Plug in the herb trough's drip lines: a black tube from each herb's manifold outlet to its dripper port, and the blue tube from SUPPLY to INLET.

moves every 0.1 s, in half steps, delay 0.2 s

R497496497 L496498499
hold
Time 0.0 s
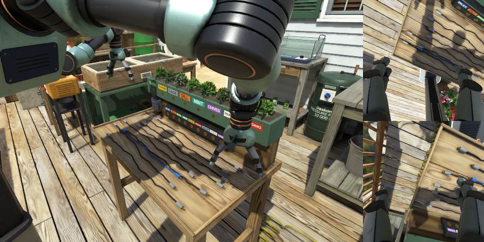C527 R538609381500600500411500546126t500425646i512574647m488574647e515504320 L418574525500600500589500454126t500575645i512426647m488426647e378541461

hold
hold
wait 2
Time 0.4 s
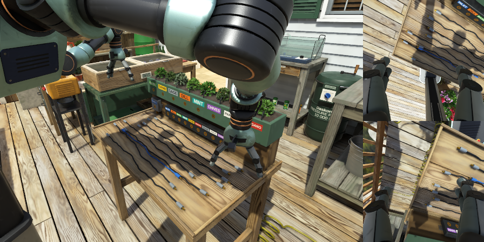C527 R538609381500600500411500546126t500425646i512574647m488574647e515505320 L417574525500600500589500454126t500575645i512426647m488426647e378541461

hold
hold
hold
hold
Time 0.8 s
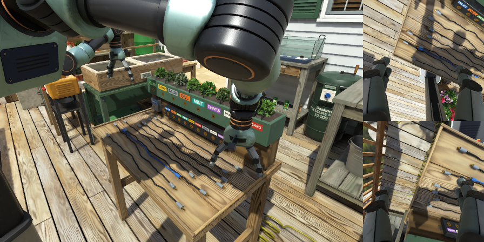C527 R538609381500600500411500546126t500425646i512574647m488574647e515505320 L417574525500600500589500454126t500575645i512426647m488426647e378541461

hold
hold
hold
hold
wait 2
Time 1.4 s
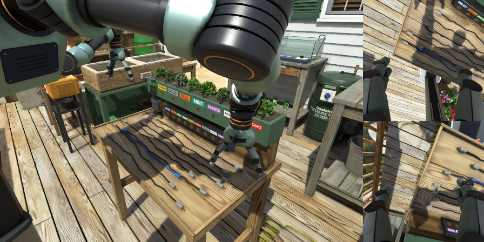C527 R538609381500600500411500546126t500425646i512574647m488574647e515505320 L417574525500600500589500454126t500575645i512426647m488426647e378541461

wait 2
R496496499t500501500i500499500m500499500 Lt500499500i500501500m500501500
R493496504t500509500i500491500m500491500 L492498500505502497500t500491500i500509500m500509500
R487496515502498499500t500512500i500488500m500488500 L483498501507506496500t500488500i500512500m500512500
R477496529505494497500t500511500i500489500m500489500 L467498505512514493500t500489500i500511500m500511500
R465494540507492498500t500508499i500490499m500490499 L453498511516522494500t500491500i500511500m500511500
R456496549509492497500t500507500i500489500m500489500 L439500515516528494500t500493500i500511500m500511500
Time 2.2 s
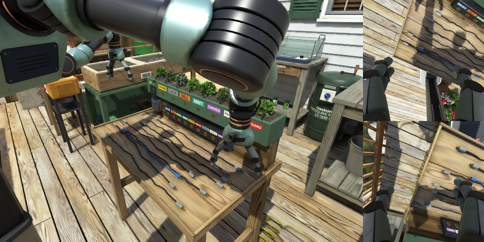C527 R537609383500600500411500545116t500433646i512566647m488566647e513509318 L416574525501600503588500453117t500568646i512434647m488434647e377543460

R455496553510492495500t500506500i500489500m500489500 L434500518513532498500t500494500i500511500m500511500
R457496560510494495500t500506500i500488500m500488500 L428500516512536502500t500494500i500511500m500511500
R463494562508494494500t500507500i500489497m500489497 L431498513511536505500t500494500i500511497m500511497
R468494564508496494500t500508499i500489492m500489492 L434498510510536507500t500493500i500511493m500511493
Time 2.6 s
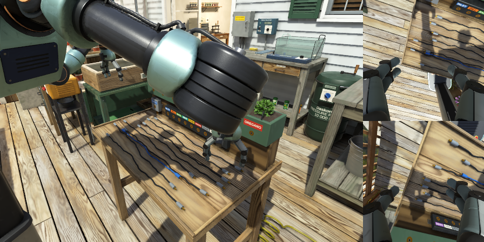C527 R530609393502600506408499540094t500442646i512553647m488553647e507523317 L406574528506599513578503437094t500558646i512447647m488447647e368550458

R468490566508496494500t500508500i500488486m500488486 L435498508510536507500t500492499i500512487m500512487
R470482566508498494500t500509498i500488487m500488487 L438498506510536509500t500491497i500512486m500512486
R470476564509500492500t500509494i500489491m500489491 L439500502509536511500t500491494i500511490m500511490
R471472562511500493500t500509490i500489496m500489496 L441500501509536511500t500491491i500511495m500511495
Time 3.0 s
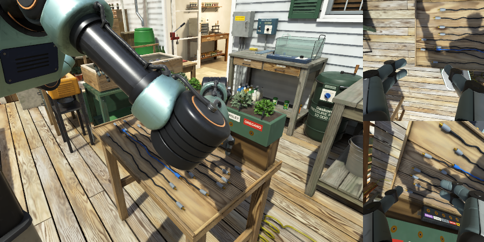C527 R523608406505599512407500537070t500451645i512538640m488538640e498542323 L393574531506598519559512420071t500550646i512462640m488462640e357554458

R471468560510500495500t500510487i500491499m500491499 L444500498507536511500t500489488i500510499m500510499
R472464558508500494500t500511489 L449498495507536512500t500489489i500505500m500505500
R473462557507502496500t500509493i500495500m500495500 L452498494504534514500t500491493i500505500m500505500
R473460555507502496500t500507498 L454498494504534514500t500493497
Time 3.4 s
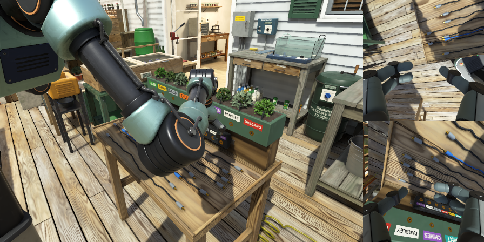C527 R518602419510598519407502537045t500463636i512525631m488525631e490554332 L381574531504597524535521409045t500537637i512475631m488475631e347557457

R474456553507504496500t500506500 L456498493504534514500t500494499
R472454550509504497500t500505500 L459498490506536514500t500495500
R473452548509504497500t500504499i500499499m500499499 L462498489504534514500t500496500
R474450546509504497500t500508497i500495498m500495498 L464496487504536514500t500491497i500505498m500505498
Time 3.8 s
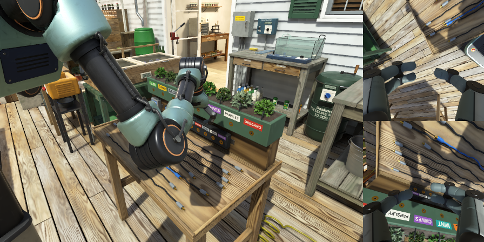C527 R512594431513596523408503538030t500473630i512520631m488520631e483562345 L372574530500596527509526404031t500527630i512479631m488479631e338559456

R472448546507504498500t500502499i500499499m500499499 L467494486504534516500t500498499i500502499m500502499
R471448541507504498500t500506498i500496498m500496498 L469492484504534516500t500493496i500507497m500507497
R471444539508506500500t500499502i500503501m500503501 L471492485504534516500t500501501i500498501m500498501
R471446535508506500500 L474490484504534514500t500501502
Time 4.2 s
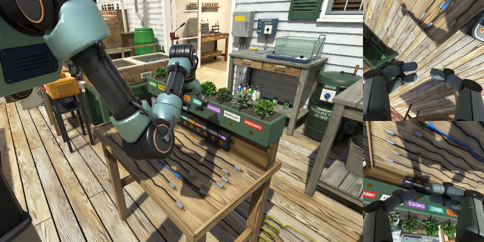C527 R506583443515594529409502541021t500479628i512517629m488517629e473567361 L364573528497595530479529407021t500520628i512482629m488482629e329560453

R472450529506504500500 L477488485505530512500
R479462521504502499500 L483490487503524509500
R488474513504502501500 L488494490502514507500
R494488507502502501500 L495496494501506502500
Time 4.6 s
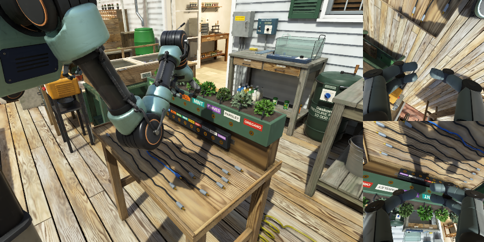C527 R501573450517593533410500545023t500479630i512520630m488520630e467567373 L359571525495594534456529415023t500520629i512481630m488481630e322559451

L499496496
R501498498 L501498496500500500500
L499498498
B501501499
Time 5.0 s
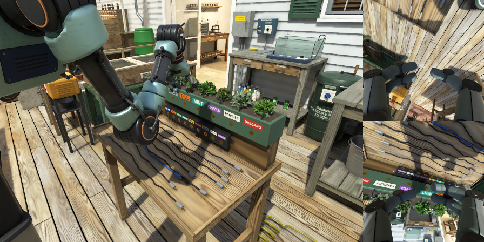C527 R499570452517592534411499545024t500479630i512520630m488520630e466567375 L358571525495594535451528417023t500521630i512481630m488481630e320559451

B507507489
B517517474
B527526460
B530529456
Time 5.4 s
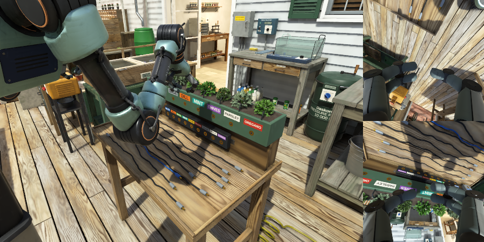C527 R500570451517592534411499546024t500479630i512520630m488520630e466567376 L359570525495594535451528418023t500521630i512481630m488481630e321559452

B524523465
B511511483
B503501487
B500497475
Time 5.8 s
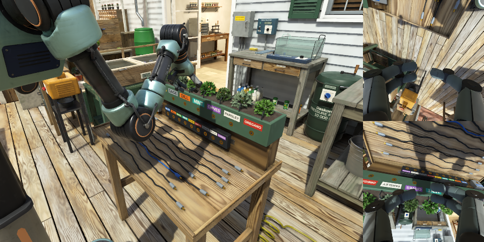C527 R504571454521593532417500556024t500479630i512520630m488520630e462567381 L372572544499594535442528423023t500521630i512481630m488481630e327559473

B500496456
B501497442
B502497435
B503498434
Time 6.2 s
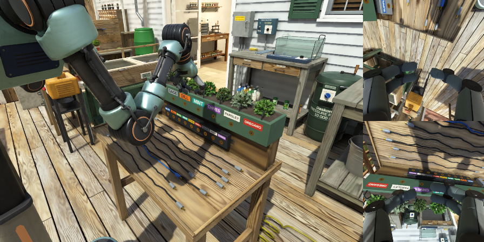C527 R509570442523592531421499562024t500479630i512520630m488520630e462567375 L384570541502593536437529428023t500521630i512481630m488481630e334559477

B503498442
B502499455
B501499471
hold
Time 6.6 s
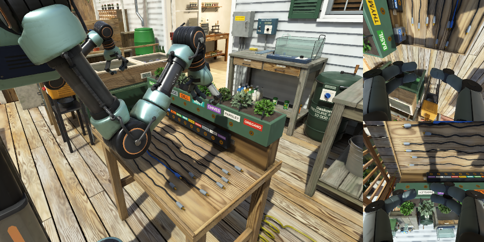C527 R520571421528593526434499575024t500479630i512520630m488520630e461567361 L415571541508594534425528440023t500521630i512481630m488481630e353559484

hold
hold
hold
L501498498
